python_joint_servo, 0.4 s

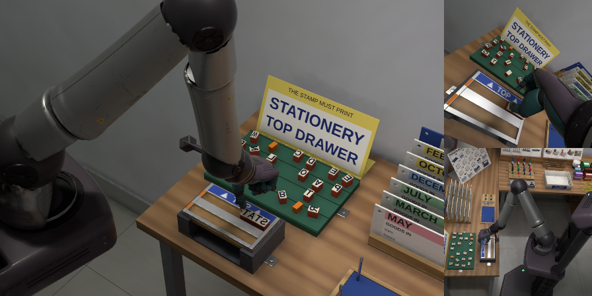R joints 35 51 17 122 -31 -23 -12, 461 -55 87, -1 1 -100, 96 29 -1, 17, tips 15 24 124, 15 70 126, 6 42 71, -10 41 64, -21 38 57. Torso joints 817. Base. Camera -167 -778 1087, 46 59 -67, 77 -63 -3
arm.servo_j([0.607, 0.897, 0.296, 2.136, -0.545, -0.395, -0.204])
arm.gripper.move(0.017)
arm.move_thumb(0.015, 0.024, 0.124)
arm.move_index(0.015, 0.070, 0.126)
arm.move_middle(0.006, 0.042, 0.071)
arm.move_ring(-0.010, 0.041, 0.064)
arm.move_little(-0.021, 0.038, 0.057)
torso.move(0.817)
base.move(0.000, 0.000, 0.000)

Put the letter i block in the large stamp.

arm.servo_j([0.084, 0.935, 0.082, 1.959, 0.116, -0.399, -0.154])
arm.move_thumb(0.015, 0.025, 0.124)
arm.move_index(0.014, 0.069, 0.125)
arm.move_middle(0.006, 0.043, 0.074)
arm.move_ring(-0.010, 0.040, 0.066)
arm.move_little(-0.021, 0.038, 0.058)
